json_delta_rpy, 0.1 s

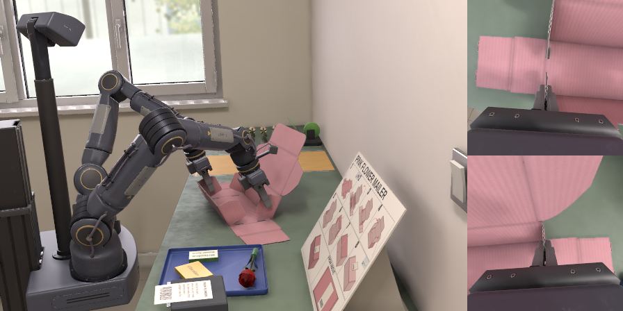R 570 -139 58, 39 1 -92, 2 -100 0, 2. L 456 128 44, 32 1 -95, 3 -100 0, 2. Base. Camera 92 -1599 602, 24 94 -25, 96 -27 -5

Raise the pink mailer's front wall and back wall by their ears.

{"right": {"position": {"x": -3.9, "y": 0.0, "z": -1.3}, "rotation": {"roll": 0.1, "pitch": -4.0, "yaw": 0.0}, "grip": 0.00}, "left": {"position": {"x": 2.8, "y": 0.2, "z": -1.6}, "rotation": {"roll": -0.1, "pitch": 4.1, "yaw": 0.0}, "grip": 0.00}}
